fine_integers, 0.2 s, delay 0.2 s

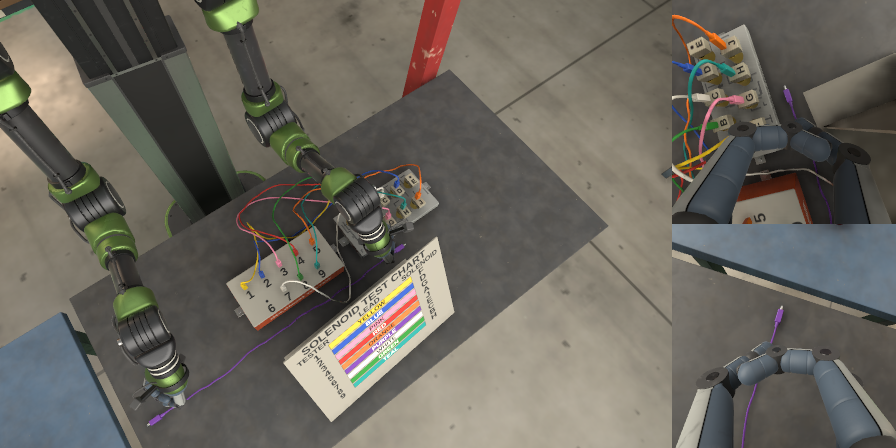R 626 -255 939, 12 -49 -86, -87 -48 15, 1, tips 0 -20 145, 12 -21 98, -12 18 146. L 545 374 953, -6 43 -90, 95 -26 -19, 0, tips 0 19 146, 12 22 98, -12 -18 147. Base. Camera 806 76 1979, -33 18 -93, 46 89 1
62566,-25509,93879,23614,-13360,5039,72,0,-1954,14511,1152,-2131,9757,-1152,1789,14616,54501,37431,95347,-22066,-16082,-2910,8,0,1910,14560,1151,2166,9757,-1151,-1782,14679,0,0,0

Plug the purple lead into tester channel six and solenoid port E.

64099,-26981,89120,20886,-11161,6720,64,0,-1946,14514,1151,-2129,9834,-1152,1779,14621,55119,37899,91773,-19196,-14393,-4681,0,0,1903,14563,1151,2131,9689,-1152,-1771,14684,7,-5,-2
